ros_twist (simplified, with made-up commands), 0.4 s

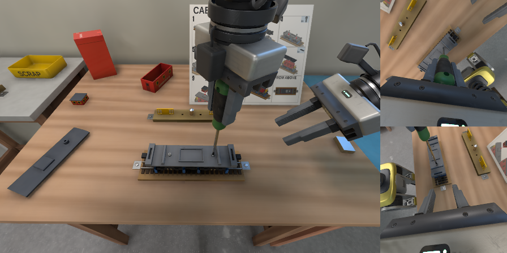R 339 -201 132, 3 71 -71, 100 -5 0, 43. L 326 -54 199, 1 0 -100, -87 -50 0, 32. Base. Head 0 48. Camera 119 0 387, 67 0 -74, 0 -100 0

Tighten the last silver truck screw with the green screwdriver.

right_twist: {linear: {x: 0.000, y: 0.000, z: 0.000}, angular: {x: 0.00, y: 0.00, z: 0.00}}
right_gripper: {position: 0.043}
left_twist: {linear: {x: 0.000, y: 0.001, z: 0.000}, angular: {x: 0.01, y: -0.01, z: -2.21}}
left_gripper: {position: 0.022}
cmd_vel: {linear: {x: 0.000, y: 0.000}, angular: {z: 0.000}}
head: {pan: 0.00, tilt: 0.00}
